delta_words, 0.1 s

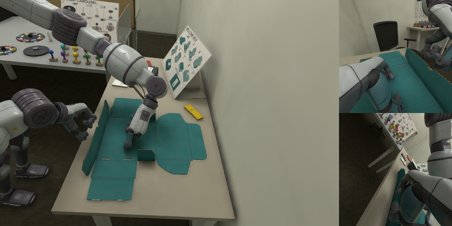R -249 576 489, 39 92 -2, 6 0 100, 12, tips 24 35 134, 26 81 135, 9 54 93. L -114 628 511, -45 89 -2, -4 0 100, 31, tips 24 -22 136, 24 -94 138, 9 -54 93. Base. Camera 1384, 7 67 74, 99 -11 0

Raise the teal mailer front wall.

R down 8 away 1 ccw 5 tipright 1 close 1t500500500i500500500m500500500 L left 1 down 15 away 2 tipaway 1 open 3t495501501i498495502m500500500 B500500500
